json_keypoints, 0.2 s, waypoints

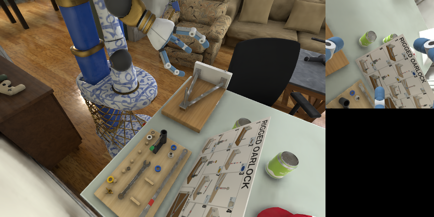R 456 -93 1140, 78 30 -55, 47 -86 21, 108, tips 0 -64 147, 53 31 147, -53 31 147. Base. Camera 606 -550 1407, -32 59 -74, 87 49 2
{"arm": {"points": [362.2, -129.3, 1205.7, 425.4, -38.3, 1126.6, 486.3, -148.3, 1153.1], "thumb": [0.0, -64.3, 147.0], "index": [53.0, 30.5, 147.0], "middle": [-53.0, 30.5, 147.0]}, "base": [0.0, 0.0, 0.000]}

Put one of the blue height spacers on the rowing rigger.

{"arm": {"points": [370.7, -136.8, 1193.0, 435.6, -67.8, 1100.2, 487.4, -161.9, 1135.2], "thumb": [0.0, -57.3, 147.0], "index": [44.1, 25.5, 147.0], "middle": [-44.1, 25.5, 147.0]}}
